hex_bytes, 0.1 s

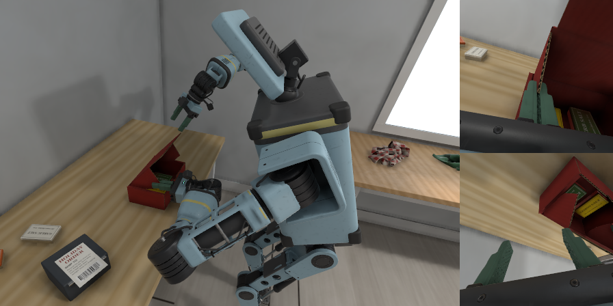R -171 481 944, -51 85 -15, 53 17 -83, 73. L -203 608 687, -98 9 16, 15 -5 99, 2. Base. Camera 716, 6 54 84, 99 -11 0

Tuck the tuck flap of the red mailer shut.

7AB7F37D979E85E77C4A3800800800800800800FF8800800800
